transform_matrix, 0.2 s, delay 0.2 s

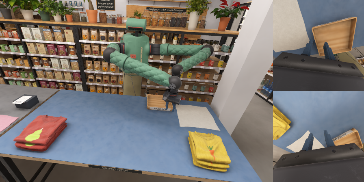R 925 107 169, -5 8 -100, -66 -75 -3, 37. L 717 214 169, 2 -2 -100, -65 -76 1, 37. Base. Camera 1597 -281 711, -85 18 -49, 18 98 5
right matrix: 0.752 -0.657 -0.055 0.925 -0.652 -0.754 0.083 0.107 -0.096 -0.027 -0.995 0.169; gripper: 0.037
left matrix: 0.756 -0.654 0.018 0.717 -0.654 -0.756 -0.023 0.214 0.028 0.006 -1.000 0.169; gripper: 0.037
base: 0.000 0.000 0.000

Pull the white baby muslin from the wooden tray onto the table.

right matrix: 0.859 -0.512 -0.035 0.924 -0.509 -0.859 0.059 0.159 -0.060 -0.033 -0.998 0.154
left matrix: 0.858 -0.513 0.013 0.692 -0.513 -0.858 0.013 0.256 0.005 -0.018 -1.000 0.153
